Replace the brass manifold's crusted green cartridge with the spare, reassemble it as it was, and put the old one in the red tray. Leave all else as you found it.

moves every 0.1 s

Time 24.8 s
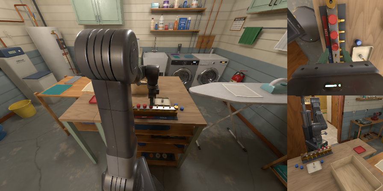C535 R514611378500600500505500600042e483513300

R500514500
R499526500500501500500
R499523499
R499512499
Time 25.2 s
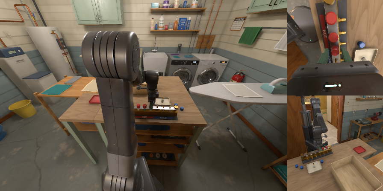C535 R514620378500600500506500600042e484514303

R500505499
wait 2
R499499499500500500460
R499499499500500500460
R499499499500500500460
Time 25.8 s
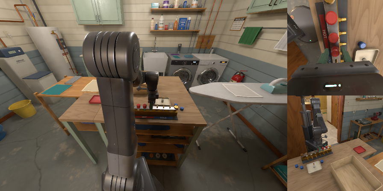C535 R514621378500600500506500600042e484514304

hold
R500500500500500500466
hold
hold
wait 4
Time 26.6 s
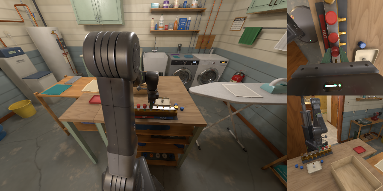C535 R514621378500600500506500600027e484514304

R500485499
R499471503
R496475521
R493488541
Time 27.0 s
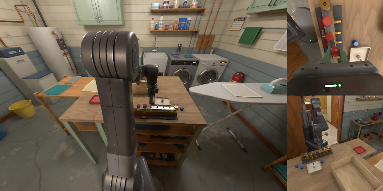C535 R513611385500600500506500600027e484514304

R492496551
R491501551
R492515543
R494529533
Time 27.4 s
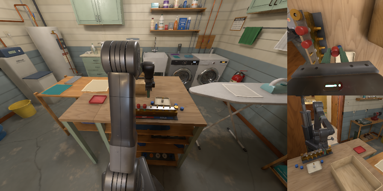C535 R509616405500600499506501600027e484520322

R497541518
R499547505
R500541499
R500530498
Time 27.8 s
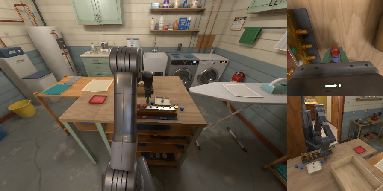C535 R509634409500600500506500600027e485526333

R500517498
R500509498500500500515
hold
hold
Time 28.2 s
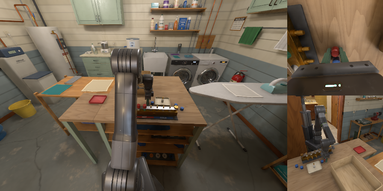C535 R509638408500600500506500600027e485527335

hold
hold
hold
R499499499
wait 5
R500499498
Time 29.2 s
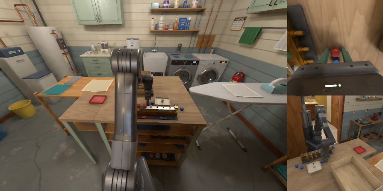C535 R509638408500600500506500600042e485528336

hold
hold
hold
R499482499
R499465499
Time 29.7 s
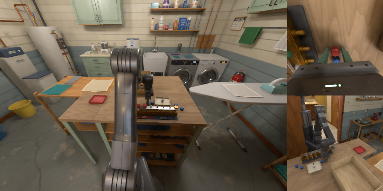C535 R509635408500600500506500600042e485527334

R499457498
R499457497
R498459490
R496464481
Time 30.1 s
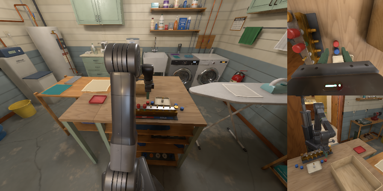C535 R509617406500600500506500600042e484522325

R493478469
R490491460
R490497457
R490499457
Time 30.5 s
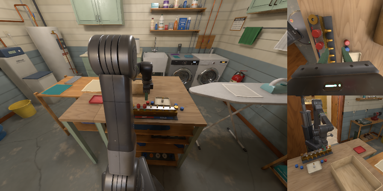C535 R505611391500600500506500600042e482516309

R491500463
R493500471500500500500
R497500484
R499500495
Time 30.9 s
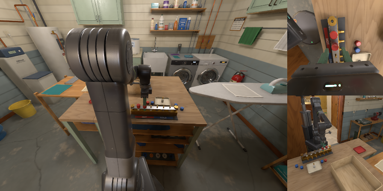C535 R502611379500600500505500600042e481513298

hold
hold
hold
hold
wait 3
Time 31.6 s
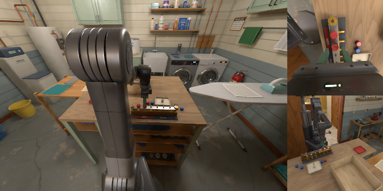C535 R502611379500600500505500600042e481513298

R499514500
R499527500
R500523499
R500512499
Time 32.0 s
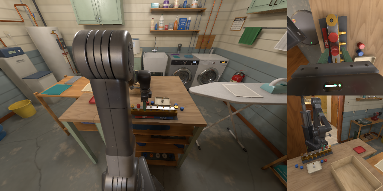C535 R502619379500600500505500600042e481514301

R500505499
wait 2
R499499499500500500460
R499499499500500500460
R500500500500500500460
R500500500
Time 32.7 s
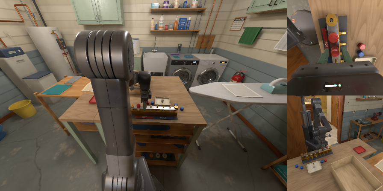C535 R502621379500600500505500600034e481514302

hold
R500499499500500500473
hold
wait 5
R499484499
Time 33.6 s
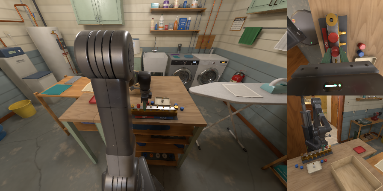C535 R502621379500600500505500600027e481514302

R499471503
R498476520
R497488539
R496496549
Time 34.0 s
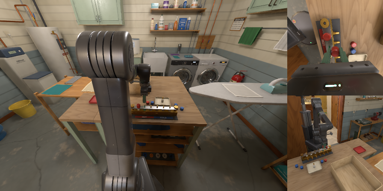C535 R501611388500600500506500600027e481515306

R496499551
R497500551
R497503549
R497515540
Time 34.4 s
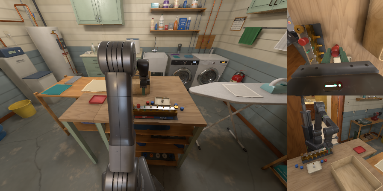C535 R500611408500600499506501600027e481522326

R497530530
R498541516
R499546504
R500539498
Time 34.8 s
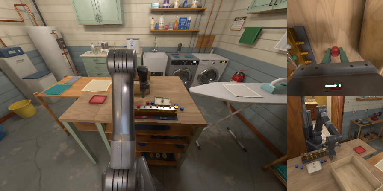C535 R499629419500600499506501600027e481529338

R500529498
R500517498
R500509498501500500515
hold
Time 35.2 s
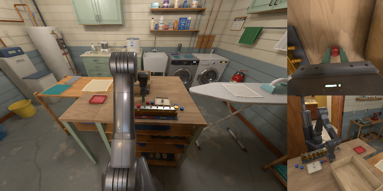C535 R500638419500600500505500600027e481531341

R499500499
hold
hold
hold
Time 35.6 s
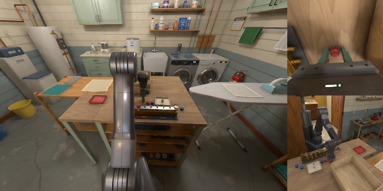C535 R499638419500600500505500600042e481531341

R500482499
R500465499
R500456498
R499456497
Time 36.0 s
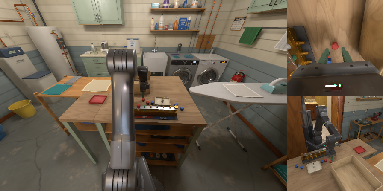C535 R499623419500600501505499600042e481528336

R497459490
R495465481
R493478469
R491491460
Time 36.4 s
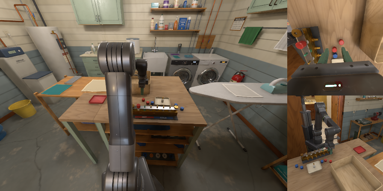C535 R497611409500600501505499600042e480522325

R491498456
R491499456
R490499456
R490499457
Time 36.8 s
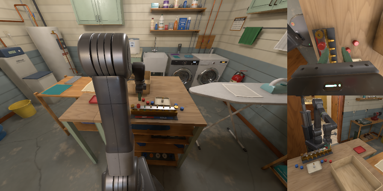C535 R493611390500600501505499600042e479515308

R492500462
R494500471
R496500484
hold
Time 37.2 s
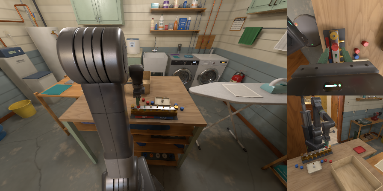C535 R491611379500600501505499600042e479513296

R500500500499500500500
hold
R500502499
R500514499
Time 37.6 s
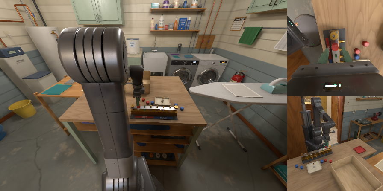C535 R491612379500600500505500600042e479513297

R500525499
R500522500
R500512500
R500504499
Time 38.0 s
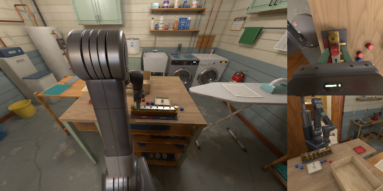C535 R491620379500600500505500600042e479514301

hold
hold
R499500500500499500460
R499500500500499500460
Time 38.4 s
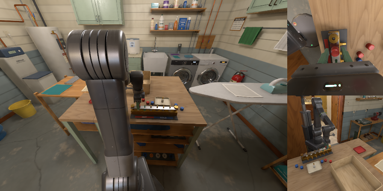C535 R491621379500600500505500600042e479514301

R500499499500500500460
R500499499
R500500499500500500460
hold
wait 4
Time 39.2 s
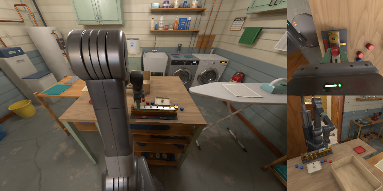C535 R491620379500600500505500600027e479514301

R500485500
R496471500
R478475500
R459487501
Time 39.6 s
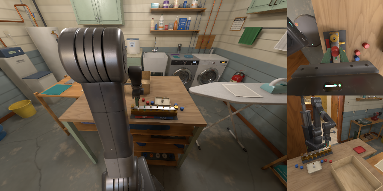C535 R489613379500600500505500600027e478513297

R450495503
R450502502
R458516502
R468530501
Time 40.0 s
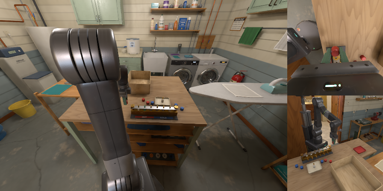C535 R466614381501600500505500600027e474513299

R482543500
R494547500
R500540500
R501529499
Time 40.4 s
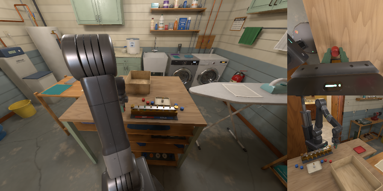C535 R461633381500600500505500600027e469516309

R501518499
R501509499500500500515
R501503499
hold
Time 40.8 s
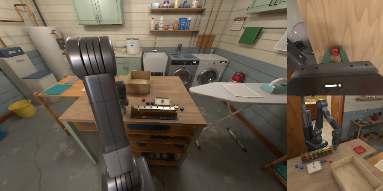C535 R462638381500600500505500600029e468517312

R500500499
hold
hold
R500482499
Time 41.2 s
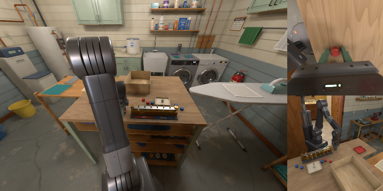C535 R462637381500600499505501600042e468517312

R500465500500503500497
R500458500500516500500
R501459499500530499500
R508461499500535499500
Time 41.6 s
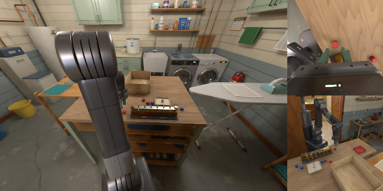C535 R462619381500600500535500594039e472514303

R516466499500536500500
R528478498500537500500
R536491498500537500500
R533502498500536500500
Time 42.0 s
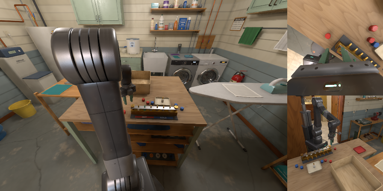C535 R475611380500600500580500560039e476513297

R525507498500533499500
R514505499500521499500
hold
hold
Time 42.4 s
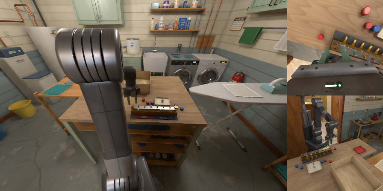C535 R480613380500600500593500538039e477513298

hold
R500510499
R500519499
R499517499
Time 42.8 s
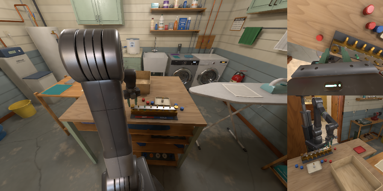C535 R480619380500600500593500538039e477513300

R499511499
R500505499
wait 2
R500499499500500500461
hold
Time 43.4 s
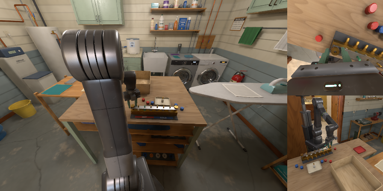C535 R480621380500600500592500538039e476514301

hold
hold
hold
hold
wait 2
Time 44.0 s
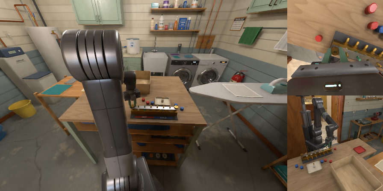C535 R480621380500600500593500538025e476514301

R500500499500475500500
R500499499500450500500
R500499500500442500500
R500499500500442500500
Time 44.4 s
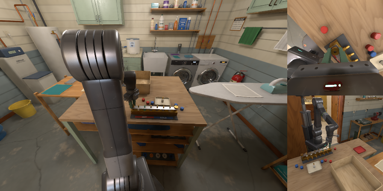C535 R480620380501600500545500589025e476514301

R499499500500441501500
R499499499500441501500
R500499499500442500500
R500499500500442500500
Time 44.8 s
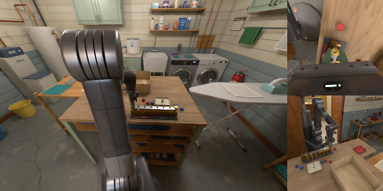C535 R480620380500600500459500591025e476514301

R500498500500442500500
R500498500500441500500
R500498500500441500500
R499498500500442500500
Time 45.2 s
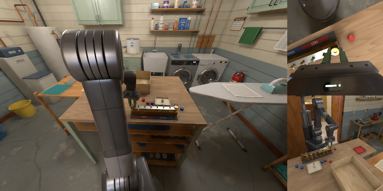C535 R480620380500600500403500524025e476514301

R499498500500442500500
R499498500500441500500
R500498500500441500500
R500498500500442500500
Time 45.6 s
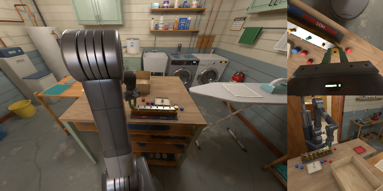C535 R480620380500600500421500439025e476514301

R500497500500442500500
R499497500500442500500
R499497500500442500500
R499497500500441500500
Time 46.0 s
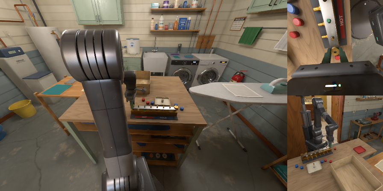C535 R480620380500600500497500400025e476514301

R499497500500441500500
R499497499500442500500
R500497499500442500500
R500497499500441500500
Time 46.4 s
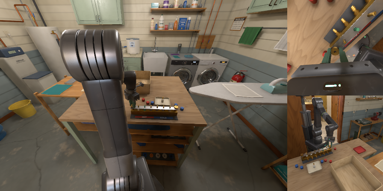C535 R480620380500600500577500436025e476514300

R499496500500441500500
R499496500500446500500
R499496500500467500500
R499496500500488500500
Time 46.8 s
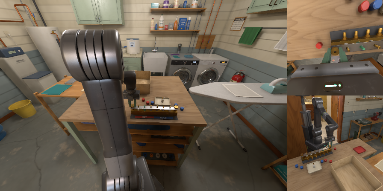C535 R480620380500600500600500494025e476514301

hold
hold
R500499499500500500500
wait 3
R500499499500500500510
hold
hold
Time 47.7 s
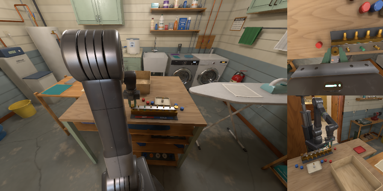C535 R480620380500600500600500495025e476514301

hold
hold
hold
R499500499500502500500
R499500500500521500500
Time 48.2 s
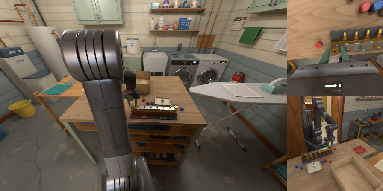C535 R480620380500600500600500494035e476514301

R500500500500544500500
R500500499500556500500
R500500499500558500500
R500499500500558499500
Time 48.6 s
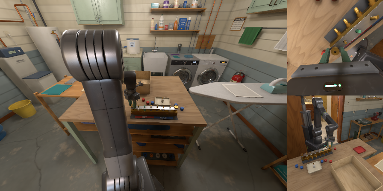C535 R480620380500600500567500426035e476514301

R500499500500559499500
R500500499500559500500
R500500499500558500500
R500500499500558500500
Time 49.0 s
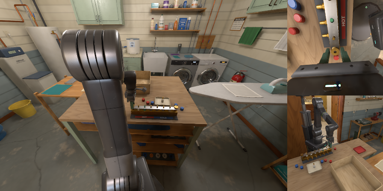C535 R480620380500600500495500400035e476514301

R500499499500558500500
R500499499500558500500
R500500500500559499500
R500500500500559499500
